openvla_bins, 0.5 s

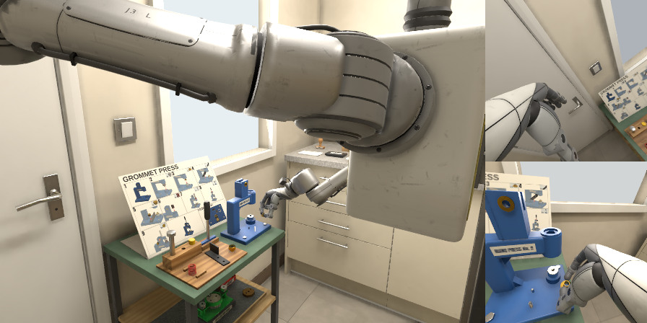R 85 218 1224, -47 88 2, -38 -23 89, 6, tips 17 35 123, 19 67 124, 7 48 70, -11 46 62. L -293 -265 646, 1 97 24, 77 14 -62, 104, tips 9 10 133, 25 -112 135, 6 -113 135, -11 -113 131. Camera 1342, -1 -97 -24

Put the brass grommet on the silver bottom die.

91 125 136 128 122 127 0 128 128 128 128 128 128 128 128 128 128 128 128 128 128 128 128 128 128 255 128 128 128 128 128 128 128 128 128 128 128 128
